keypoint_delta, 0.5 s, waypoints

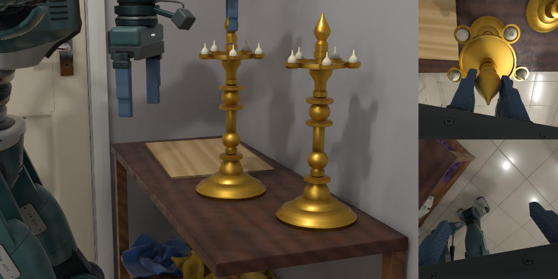R -110 179 1068, 1 100 0, -27 1 -96, 110. L 51 87 1569, 0 100 0, 9 0 -100, 33. Base. Camera 1199, 0 22 98, 100 0 0

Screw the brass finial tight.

R500500500 L500500501457500530543500472 B500500500
